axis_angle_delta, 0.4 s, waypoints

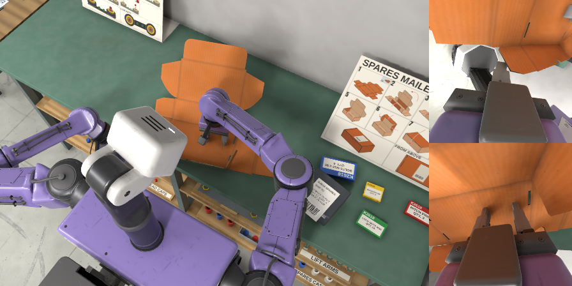R 482 114 15, 0 0 -100, 29 -96 0, 50. L 285 307 29, 17 -54 -82, 24 -79 57, 0. Base. Camera -56 -247 1131, 41 28 -87, 52 -85 -3

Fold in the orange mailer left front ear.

right position: 0.0 0.0 -1.0; rotation: 0.16 0.98 0.12 0.2
left position: 4.7 0.6 1.3; rotation: 0.98 0.20 -0.01 3.4; gripper: 0.0
base: 0.0 0.0 0.0
